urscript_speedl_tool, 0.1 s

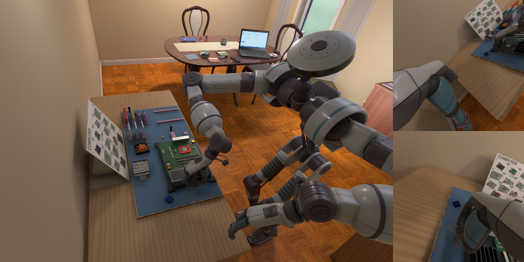R 65 882 667, 3 98 -20, -99 0 -15, 4, tips 24 39 133, 27 72 136, 9 56 79. L 254 713 364, 1 100 0, 100 -1 -1, 119, tips 22 14 152, 30 -130 154, 6 -130 154. Base. Camera 949, 5 63 78, 100 -9 0

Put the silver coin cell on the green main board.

speedl(in_tool([-0.210, 0.127, -0.112, -0.10, -0.04, 0.57]), a=5) # right
rq_move(255) # right
set_thumb([0.000, 0.000, 0.000]) # right
set_index([0.000, 0.000, 0.000]) # right
set_middle([0.000, 0.000, 0.000]) # right
speedl(in_tool([0.000, 0.000, 0.000, 0.00, 0.00, 0.00]), a=5) # left
rq_move(0) # left
set_thumb([0.000, 0.000, 0.000]) # left
set_index([0.000, 0.000, 0.000]) # left
set_middle([0.000, 0.000, 0.000]) # left
set_base([0.000, 0.000, 0.00])
